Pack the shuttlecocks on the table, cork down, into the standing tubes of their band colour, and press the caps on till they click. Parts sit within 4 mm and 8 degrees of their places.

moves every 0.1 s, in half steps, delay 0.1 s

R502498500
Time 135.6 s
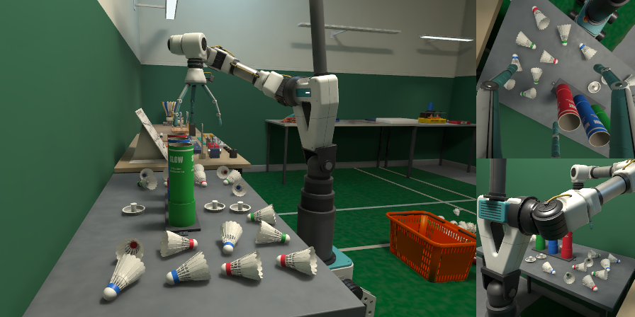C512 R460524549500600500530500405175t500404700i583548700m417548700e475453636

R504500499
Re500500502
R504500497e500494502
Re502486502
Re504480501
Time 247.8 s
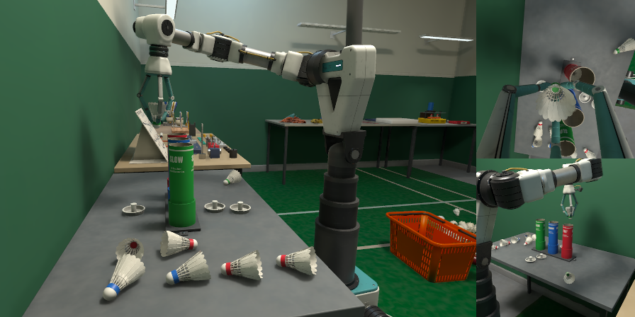C512 R434518508493600506599507490022t500482699i515509698m485509698e482448583

R580478373496476482500e497502407
R579490371497476484500
R577500370497476484500
R577508371497476484500
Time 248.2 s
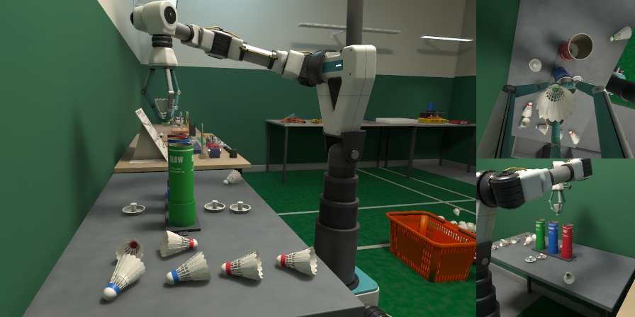C512 R446515488502600504600498502022t500482699i515509698m485509698e481447568

R575520378497476484500
R570532387497478484500
R560544406495480487500
R546554427496484491500
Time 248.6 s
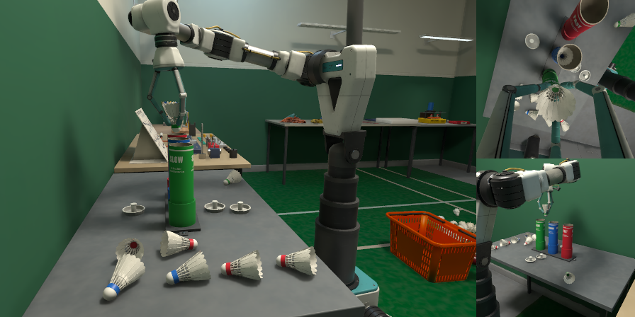C512 R457518469510599503598490515022t500482699i515509698m485509698e482450552

R531554453497490495500
R519548474
R510532488
R505518495t500504499i495499499
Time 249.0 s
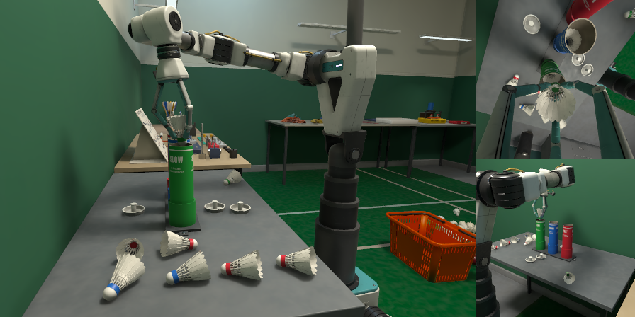C512 R462526462513599503597486521022t500482699i515509698m485509698e483456544

hold
hold
hold
hold
R504500499499500506500t500502499i498498499m502498499
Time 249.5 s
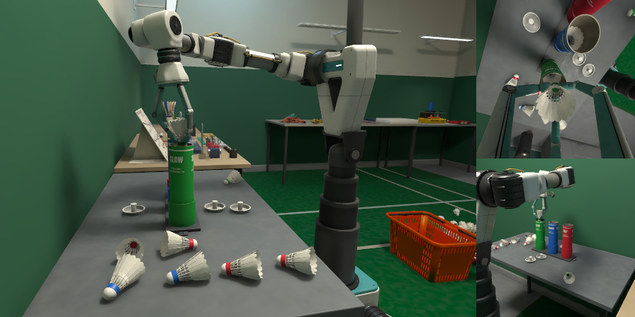C512 R462528461513599502597486521022t500482699i515510699m485509698e483457544

R504502499499500515500t500499500i500499500m501500500
R504502501496500521500i501501500m499500500
R506502501495500524500t500498500i502501500m499501500
Rt500498500i502502500m498501500
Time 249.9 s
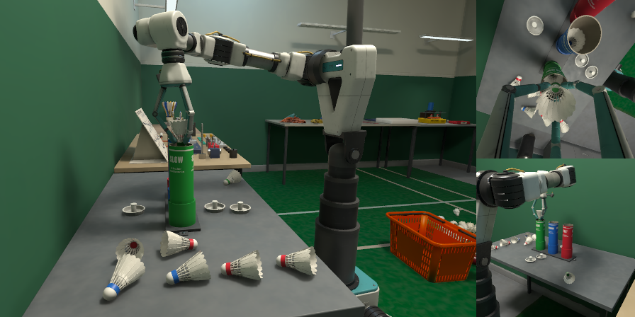C512 R462528461506600502598494521025t500481699i516510699m484510699e483456545

R504500499498500511500t500497500i503502500m497502500
Rt500491500i508504500m492504500
R504498497t500486501i512506501m487507501
R504496497t500483501i516508501m484509501
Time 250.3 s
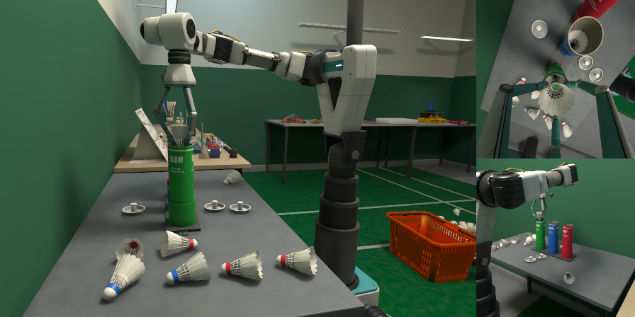C512 R461529461500600500598500521038t500474699i522513699m478513699e482454548

R504492497t500484500i515508500m485509500
R504482499t500489500
R505474503i505503500m495503500
R512470528498496502500
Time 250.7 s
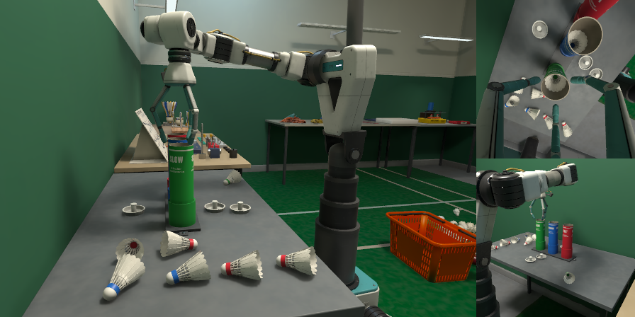C512 R462528461500600500598500521076t500455699i538522699m462522699e482454548

R521472561497490505500
R533476597495484507500
R540480624494480509500e492478649
R545490640494480509500
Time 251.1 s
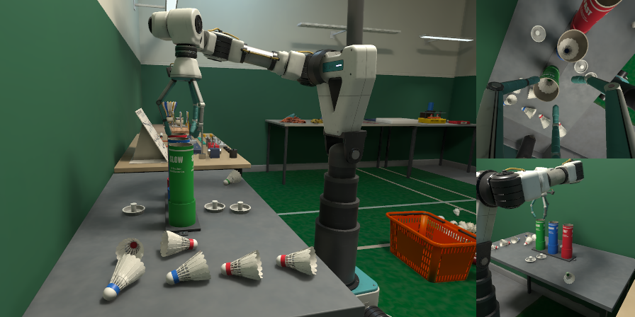C512 R464524470497600498596503526078t500455700i539523700m460523700e481451557

R549500645494478509500
R549514645494478509500
R548526643494476511500
R548536641494478511500
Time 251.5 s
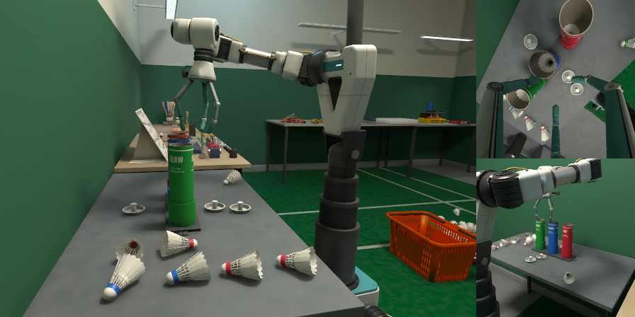C512 R471524492492599494592510537078t500455700i539523700m460523700e482449582

R547544639494478511500
R547552637494478509500e554536660
R545558638494478509500e570540661
R545562636494476509500
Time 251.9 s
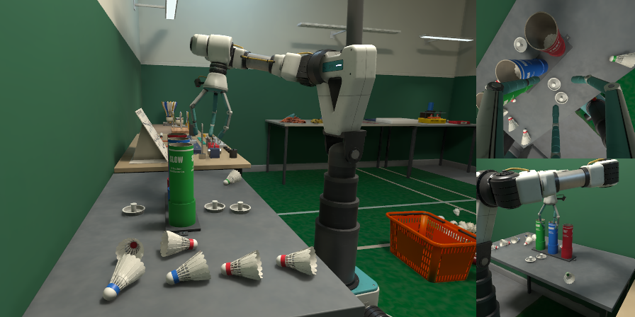C512 R477531514486598489587517547078t500455700i539523700m460523700e488454607

R546566633494476511500
R545568629494476511500
R543572628496478511500
R543574628496478511500
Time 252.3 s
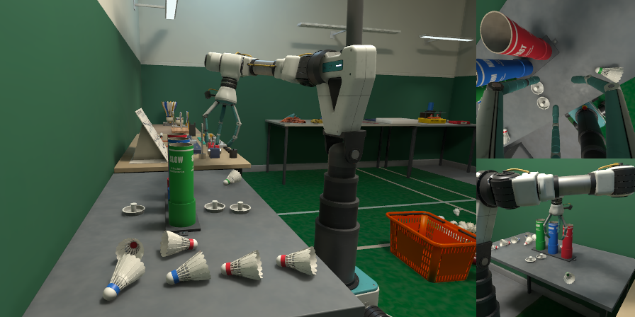C512 R483542534482597483579524557078t500455700i539523700m461523700e502461631

R543576626494478511500
R543578626494478511500
R540582622494478511500
R538584615494478511500
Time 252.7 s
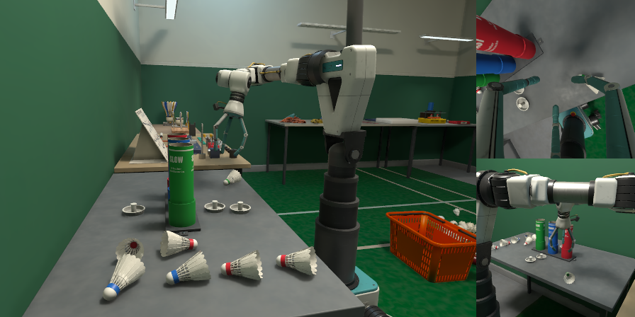C512 R489554554479595477570531565078t500455700i539523700m461523700e525470652

R534584603494480509500
R527580582496484509500e631512540
R521574559497488507500
R513552534
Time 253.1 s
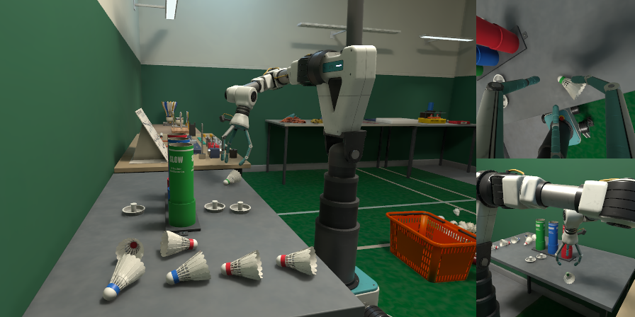C512 R494567569477593472561536570078t500455700i539523700m461523700e550473663

hold
R503510505
hold
hold
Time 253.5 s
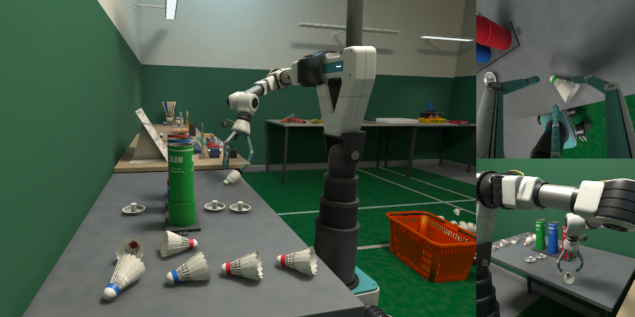C512 R495572572476593471559537572078t500455700i539523700m461523700e556474664

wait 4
R501498496
hold
hold
hold
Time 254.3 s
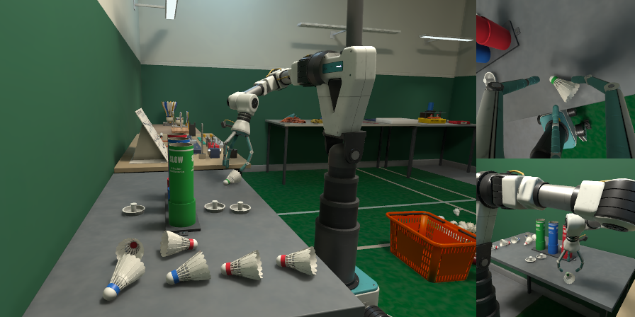C512 R495572572476593471559537572078t500455700i539523700m461523700e555474664

hold
R502526500500498500500t500501500i499499500m501499500
R502554500t500506499i493496499m507496499
R504572499500496500500t500502500i498499500m502499500
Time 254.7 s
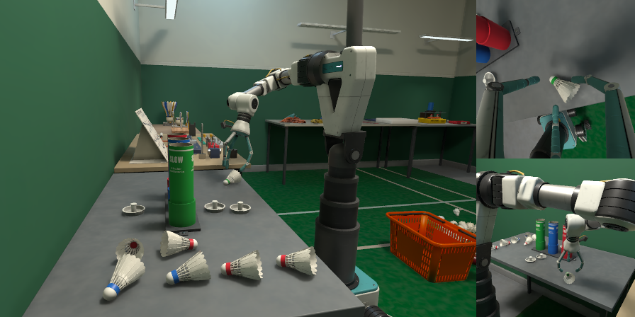C512 R495574572476593471559537572077t500455700i539522700m461523700e555474664

R504570497t500503500i497498500m503498500
R504552497t500500501i501501500m499500500
R502534498
hold
